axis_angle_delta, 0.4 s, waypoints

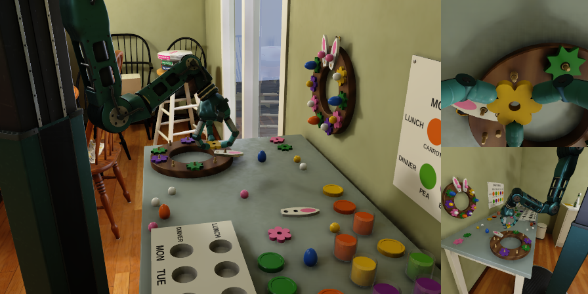R 276 261 74, 0 0 -100, -100 -9 0, 39, tips 0 -28 136, 24 14 136, -24 14 136. Base. Camera 710 -783 521, -34 86 -37, 93 36 -2

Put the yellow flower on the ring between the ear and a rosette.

position: 0.3 -0.3 -1.7; rotation: 0.39 -0.23 0.89 0.8; gripper: 2.4; thumb: 0.0 0.3 -0.2; index: -0.4 -0.3 -0.2; middle: 0.4 -0.2 -0.2
base: 0.0 0.0 0.0
